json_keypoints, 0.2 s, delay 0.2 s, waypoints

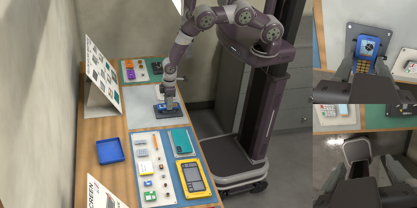R 316 -152 192, 0 0 -100, 0 -100 0, 94. L 495 99 50, 0 0 -100, -14 -99 0, 53. Base. Camera 954 1364 1070, -24 -76 -61, -96 29 1
{"right": {"points": [315.7, -151.9, 312.0, 315.5, -94.9, 192.0, 315.5, -208.9, 192.0]}, "left": {"points": [494.7, 98.9, 169.6, 490.2, 63.0, 49.5, 500.1, 135.3, 49.7]}, "base": [0.0, 0.0, 0.000]}

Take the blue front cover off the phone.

{"right": {"points": [315.6, -151.5, 312.4, 315.5, -94.6, 192.4, 315.5, -208.6, 192.4]}, "left": {"points": [494.2, 98.5, 164.7, 490.0, 62.5, 44.6, 499.9, 134.8, 44.8]}}
